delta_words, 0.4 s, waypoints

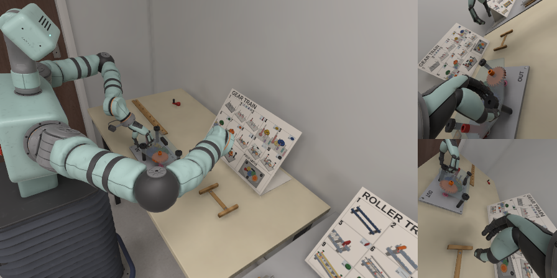R 50 640 727, 0 100 -1, 1 1 100, 28, tips 13 19 104, 20 59 105, 5 59 105. L -233 712 907, 0 100 -1, -100 -1 -4, 26, tips 13 -21 105, 20 -59 106, 5 -60 106. Base. Camera 807, 4 59 81, 100 -7 0

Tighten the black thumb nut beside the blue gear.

R right 0 open 1t500500500i500500500m500500500 L right 1 near 1 tipaway 1 cw 12 close 19t503473490i498515496m500514495 B500500500
